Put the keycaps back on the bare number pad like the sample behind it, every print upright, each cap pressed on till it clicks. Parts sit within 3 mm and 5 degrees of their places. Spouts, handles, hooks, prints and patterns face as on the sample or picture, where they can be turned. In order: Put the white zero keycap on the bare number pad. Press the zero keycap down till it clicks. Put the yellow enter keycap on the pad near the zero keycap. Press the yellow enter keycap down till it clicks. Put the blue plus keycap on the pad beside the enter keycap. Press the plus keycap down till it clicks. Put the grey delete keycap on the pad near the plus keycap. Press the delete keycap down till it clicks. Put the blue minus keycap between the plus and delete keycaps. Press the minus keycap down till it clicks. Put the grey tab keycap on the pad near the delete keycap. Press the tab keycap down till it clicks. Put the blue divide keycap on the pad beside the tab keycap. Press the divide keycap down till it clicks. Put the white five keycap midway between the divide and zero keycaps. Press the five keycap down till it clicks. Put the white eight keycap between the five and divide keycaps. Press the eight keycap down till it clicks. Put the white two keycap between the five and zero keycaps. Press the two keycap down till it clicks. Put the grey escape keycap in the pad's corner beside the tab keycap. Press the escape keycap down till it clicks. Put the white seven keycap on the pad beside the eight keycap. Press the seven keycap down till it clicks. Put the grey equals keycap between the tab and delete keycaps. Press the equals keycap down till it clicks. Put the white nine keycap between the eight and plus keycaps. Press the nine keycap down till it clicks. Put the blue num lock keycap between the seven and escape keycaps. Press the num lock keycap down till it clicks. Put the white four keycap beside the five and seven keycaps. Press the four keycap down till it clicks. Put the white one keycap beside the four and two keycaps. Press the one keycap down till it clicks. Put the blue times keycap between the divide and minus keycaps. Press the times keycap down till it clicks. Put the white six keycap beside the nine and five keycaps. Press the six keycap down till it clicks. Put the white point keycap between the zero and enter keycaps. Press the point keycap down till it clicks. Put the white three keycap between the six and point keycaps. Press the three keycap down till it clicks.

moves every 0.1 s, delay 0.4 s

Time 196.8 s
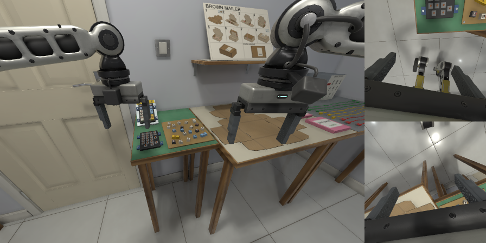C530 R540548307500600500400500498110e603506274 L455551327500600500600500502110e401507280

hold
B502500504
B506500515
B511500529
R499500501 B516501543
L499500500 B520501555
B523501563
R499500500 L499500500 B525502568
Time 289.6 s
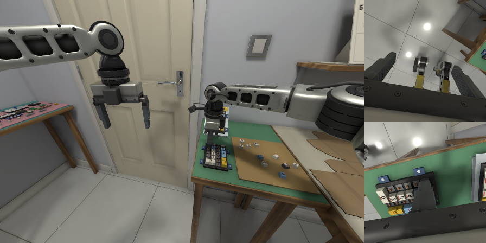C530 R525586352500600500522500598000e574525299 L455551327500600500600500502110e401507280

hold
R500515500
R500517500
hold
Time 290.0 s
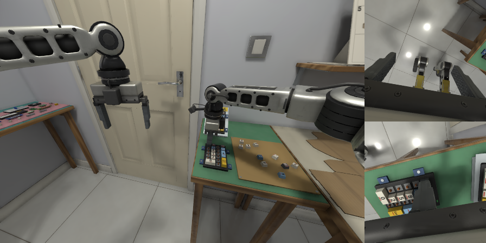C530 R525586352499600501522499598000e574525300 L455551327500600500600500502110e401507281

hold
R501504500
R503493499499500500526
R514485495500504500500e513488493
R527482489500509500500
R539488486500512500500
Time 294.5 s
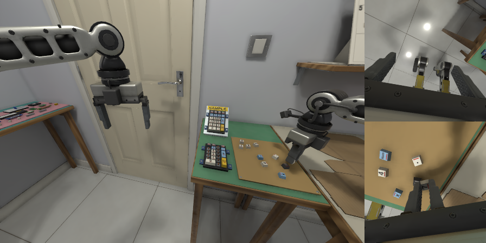C530 R591584328500600500593500537015e620528261 L455551327500600500600500502110e401507280

R448499512500550501500e472489529
R447500512501549500500e468489529
R447500512501549500500e465489528
R447501512500550501500e462492527
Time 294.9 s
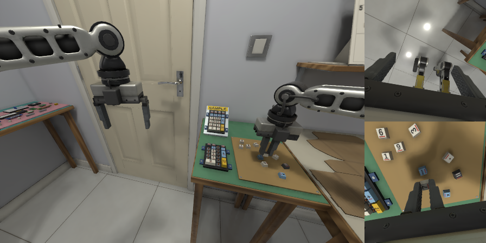C530 R568581333501600500595499468015e611522273 L455551327500600500600500502110e401507280

R449502512500549501500e460493524
R453504511500544500500
R460504509500538500500
R473505506500527500500
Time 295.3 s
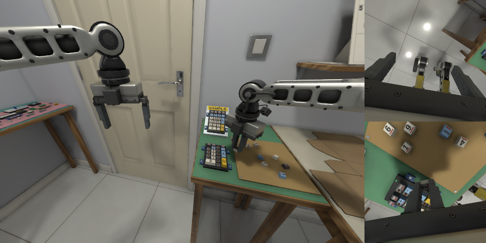C530 R545581338500600500548500412015e597517285 L455551327500600500600500502110e401507280

R485505504501515500500
R493503502501507501500
hold
hold
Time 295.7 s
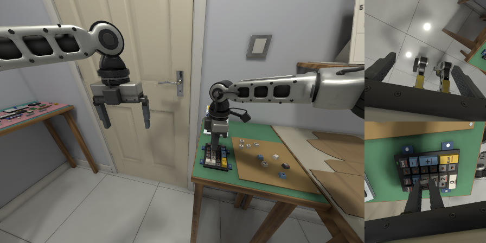C530 R525582342500600499487499401015e580514294 L455551327500600500600500502110e401507280

hold
hold
R501504499
R501508499
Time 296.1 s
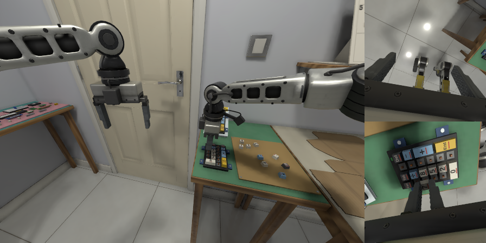C530 R522583343500600500478500403015e576515296 L455551327500600500600500502110e401507280

R501508500
R500506500
R500504500
R500502500500500500510
R500501500500500500507
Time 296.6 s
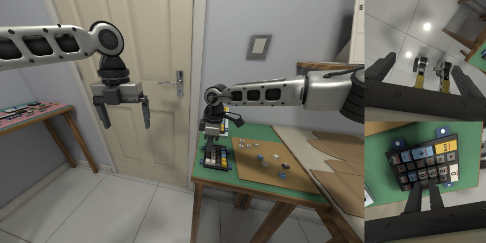C530 R523586342500600500478500402015e576515296 L455551327500600500600500502110e401507280

hold
hold
R500499500
R500494500
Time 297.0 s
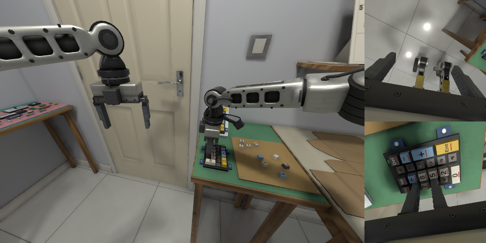C530 R523587342500600500478500402024e576516296 L455551327500600500600500502110e401507280

R500489500
R500492500
hold
hold
R500500500500500500478
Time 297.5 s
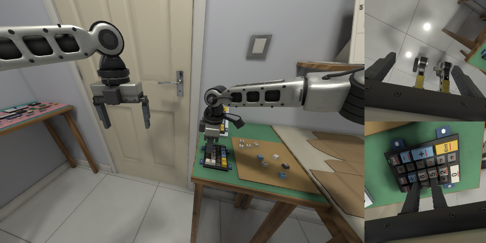C530 R523585342500600500478500402022e576516296 L455551327500600500600500502110e401507280

hold
hold
hold
R500501500
R500503500
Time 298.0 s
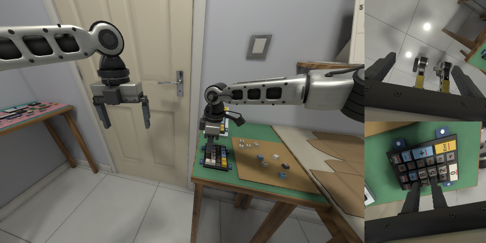C530 R523584342500600500478500402011e577515296 L455551327500600500600500502110e401507280

R500506500
R500509500
R500510500
R500512500
R500514500
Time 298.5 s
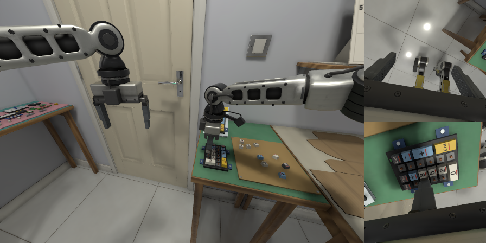C530 R523585342500600500478500402000e577515296 L455551327500600500600500502110e401507280

R500514500
hold
hold
R500502500
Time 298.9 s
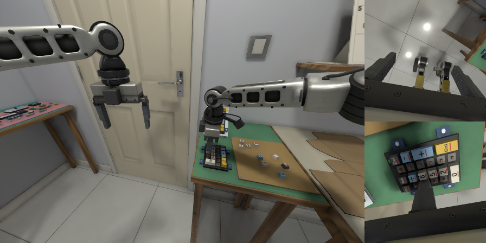C530 R523586343500600501478501402000e577516297 L455551327500600500600500502110e401507281

R501491500499497500526
R509484498499486500500
R519483495500472500500
R527490493500460500500
R532495491500452500500
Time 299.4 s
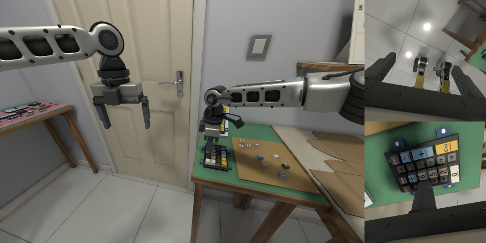C530 R523586342500600500479500402000e577516296 L455551327500600500600500502110e401507280

R534498491500449500500e529503485
R534500491500448500500
R534500491500448500500
R534500490500448500500
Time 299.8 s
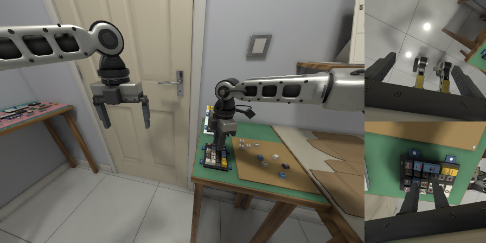C530 R532580340500600500526500403026e584515293 L455551327500600500600500502110e401507280

R534500491500448500500
R534501491500448499500
R534501491500448499500e521506480
R534500491500448500500e519506480
